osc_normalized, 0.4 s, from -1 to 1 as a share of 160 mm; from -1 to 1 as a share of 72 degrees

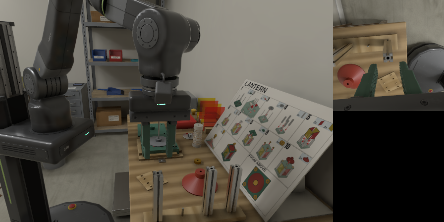R 585 -291 189, -1 0 -100, -91 -41 0, 35. Base. Camera 688 -660 406, -22 92 -32, 97 24 3

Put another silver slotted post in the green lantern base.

[0.001, -0.007, -0.109, 0.000, 0.000, 0.000, 0.37, 0.000, 0.000, 0.000]
